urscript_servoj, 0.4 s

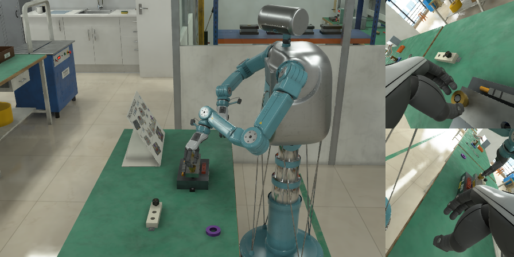R joints 48 54 -78 120 68 -44 -23, 320 -119 103, 0 2 -100, 14 99 2, 44, tips 15 17 125, 24 76 126, 7 77 126. L joints 35 31 -49 105 5 -112 99, 460 262 118, 2 2 -100, -50 -87 -2, 27, tips 16 -25 124, 24 -67 125, 7 -67 125. Torso joints 379. Base. Camera 348 1991 983, 6 -93 -38, -100 -6 -1
servoj([0.8374, 0.9445, -1.3673, 2.0960, 1.1806, -0.7712, -0.3963]) # right
rq_move(137) # right
set_thumb([0.015, 0.017, 0.125]) # right
set_index([0.024, 0.076, 0.126]) # right
set_middle([0.007, 0.077, 0.126]) # right
servoj([0.6087, 0.5407, -0.8508, 1.8400, 0.0827, -1.9467, 1.7359]) # left
rq_move(183) # left
set_thumb([0.016, -0.025, 0.124]) # left
set_index([0.024, -0.067, 0.125]) # left
set_middle([0.007, -0.067, 0.125]) # left
set_torso([0.379])
set_base([0.000, 0.000, 0.0000])

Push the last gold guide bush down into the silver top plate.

servoj([0.8378, 0.9429, -1.3675, 2.0932, 1.1820, -0.7713, -0.3980]) # right
servoj([0.6079, 0.5440, -0.8812, 1.8069, 0.0871, -1.9091, 1.7642]) # left
rq_move(208) # left
set_thumb([0.016, -0.032, 0.123]) # left
set_index([0.023, -0.062, 0.124]) # left
set_middle([0.007, -0.062, 0.124]) # left
set_base([0.000, 0.000, -0.0001])
